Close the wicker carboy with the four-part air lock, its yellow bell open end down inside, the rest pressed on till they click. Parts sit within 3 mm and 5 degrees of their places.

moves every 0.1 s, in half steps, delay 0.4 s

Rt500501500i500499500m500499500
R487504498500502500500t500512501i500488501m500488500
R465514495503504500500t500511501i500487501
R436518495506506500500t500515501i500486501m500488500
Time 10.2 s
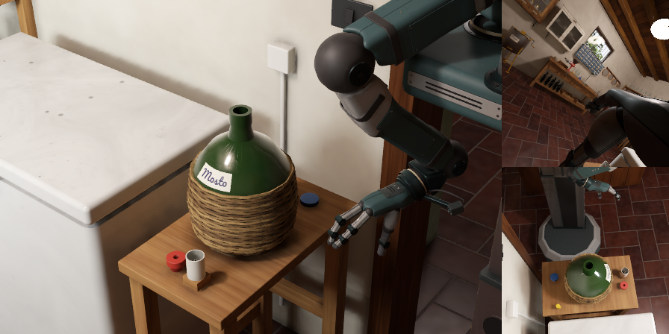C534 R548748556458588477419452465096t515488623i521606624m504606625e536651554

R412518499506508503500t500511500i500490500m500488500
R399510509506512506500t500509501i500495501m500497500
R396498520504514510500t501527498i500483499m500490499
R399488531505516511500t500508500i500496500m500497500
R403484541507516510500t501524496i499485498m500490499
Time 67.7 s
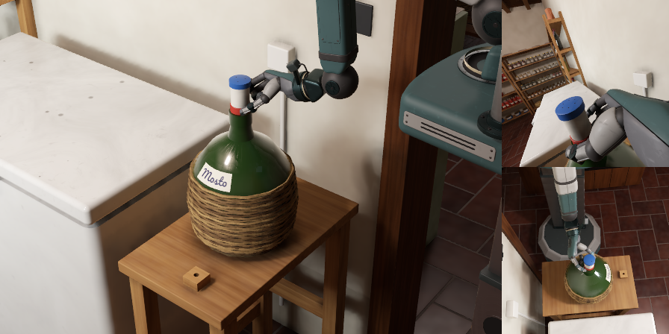C534 R493722650415550485483500599036t515510625i515580625m506543575e543610630

Rt500504500i500501500
Rt500505500i500501500
Rt500501500
Rt501519496i502478495m500500498
R500500500t503536488i505461485m500500497
Rt505548479i508452476
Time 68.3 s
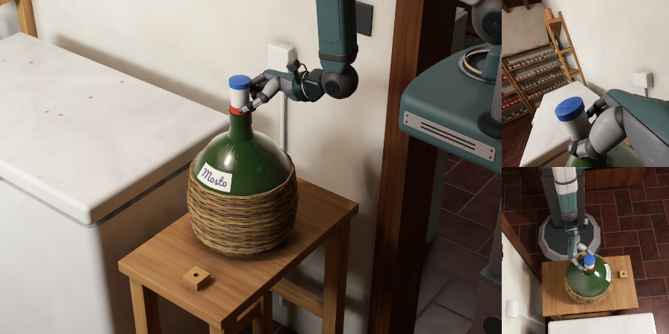C534 R493722650415550485483500599028t515516625i515575626m506543575e543610630

Rm500500497
R500504500t505547479i504455476m500500497
R500508500t505546479m500500497
R500516500m500500497
R500524500m500500497
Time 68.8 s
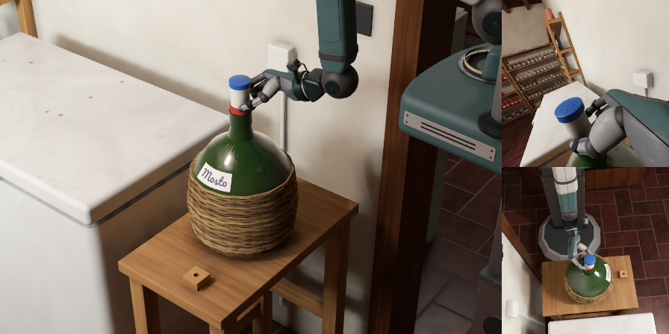C534 R492722650415550485483500599021t516521624i518570625m506543572e543610630

R497530500
R497536500m500500497
R497538500
hold
Rt500545479m500501498
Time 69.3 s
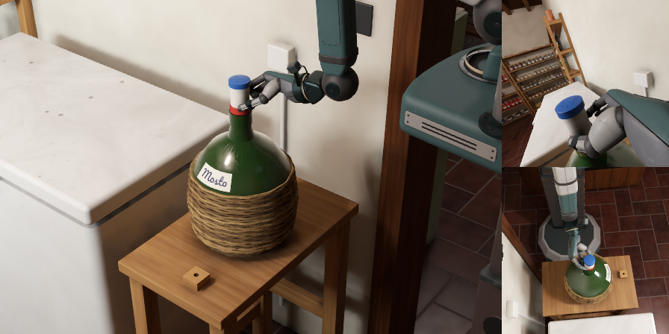C534 R492723650414549485483499599020t520522624i517571625m506543567e543611630

hold
hold
R496526501
R496512501
R497498503
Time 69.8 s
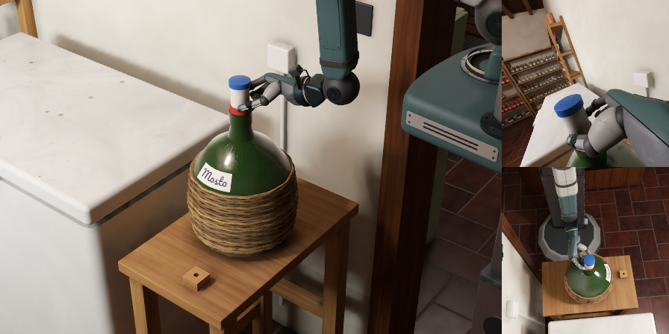C534 R493723650413548486483498598020t523522624i519571625m506544564e542614631

R500490503
R500488503
R500488503
R501488501
hold
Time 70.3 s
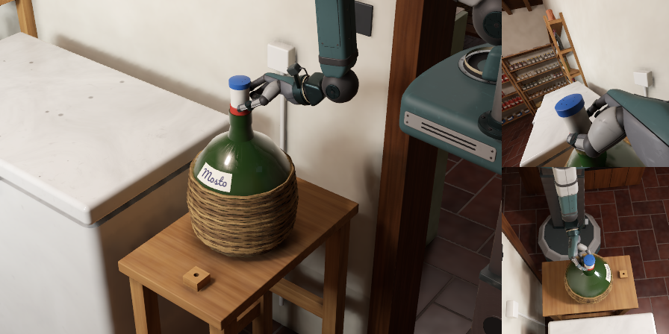C534 R492723650415550485483499598020t522524623i516574624m506544563e542612630

hold
R503494503t503542481i508453479m500501499
R503498503t502530490i506466489
R501498501t500511498i501488498m500500499
Rt499499500i498502500m500499501
Rt499499499i491506499
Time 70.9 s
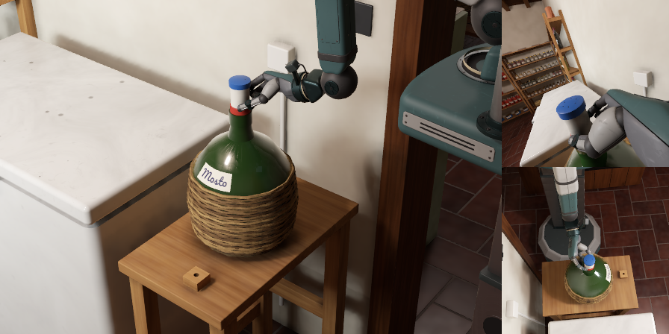C534 R492722650415551485483501598021t519523624i515574625m506544563e543610630

R501500499t500497499i497508500
R501502501t498482500i497519500m500499505
Rt496480500i498516500m500500506
Rt496487500i499507500m500500506
Rt498497500m500500506
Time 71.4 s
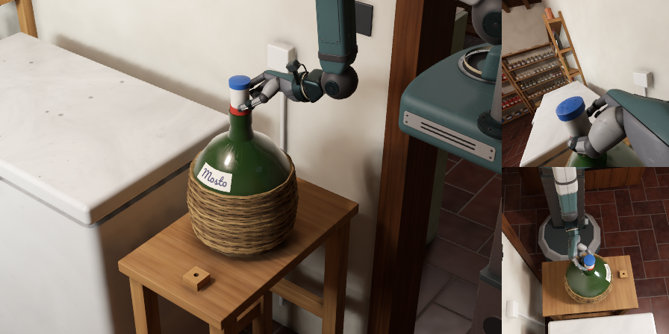C534 R492722650415550485483500599024t519520624i517575625m506544563e543610630

Rt499502500m500500505
R503500500
R520496503500502500500t500502500
R540490506500506500500
R563478511500508497500
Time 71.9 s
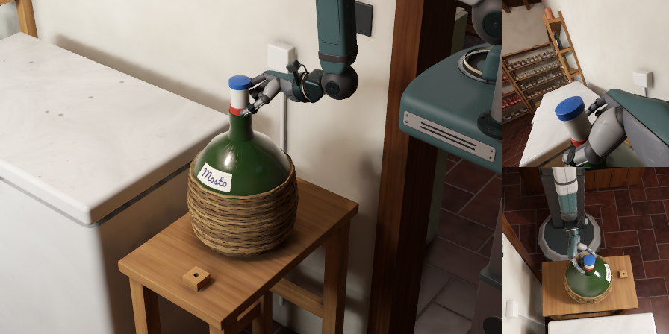C534 R493722650415550485483500599049t516503624i514589625m506544570e543611630

R578468514502510490500
R573454512503506480500
R558444511503500472500
R544442508505496468500
R535446508505492468500
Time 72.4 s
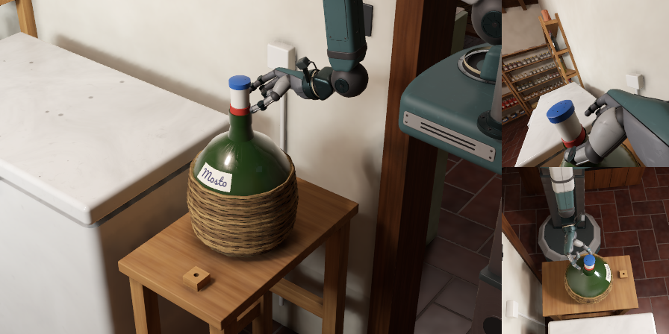C534 R500720651415551488487500599046t516505624i515588625m506544574e546608632

R527458505503492472500
R518468504503494480500
R508482503502496490500
R501494501
hold
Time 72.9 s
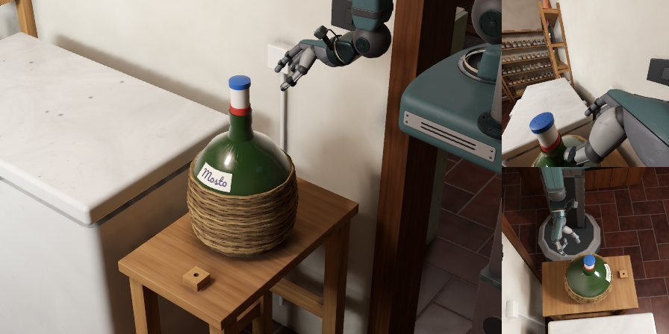C534 R516707654429570491486500599046t516505624i515588625m506544574e563585627

hold
hold
hold
hold
hold
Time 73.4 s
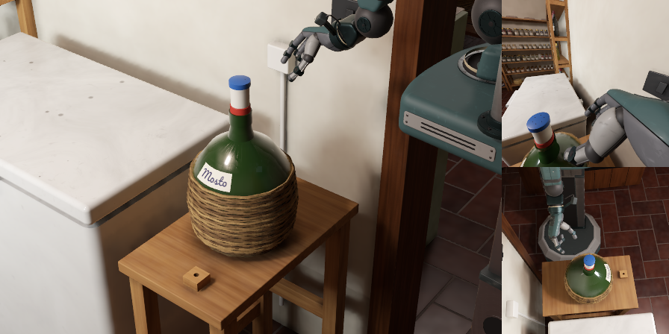C534 R518703655436576489483500599046t516505624i515588625m506544574e570578623

hold
hold
hold
hold
hold
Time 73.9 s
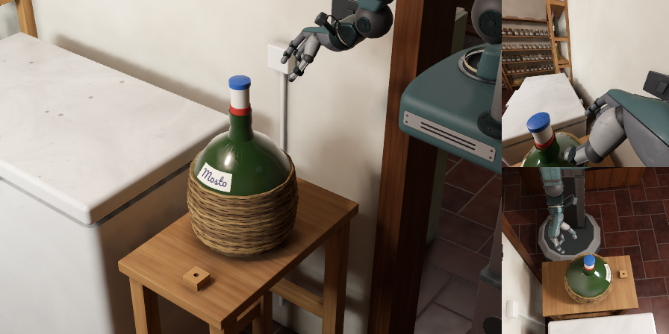C534 R518703655436576489483500599046t516505624i515588625m506544574e570578623

hold
hold
hold
hold
hold
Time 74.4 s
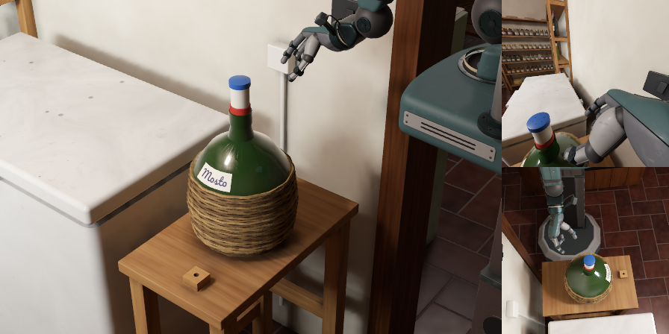C534 R518703655436576489483500599046t516505624i515588625m506544574e570578623

done
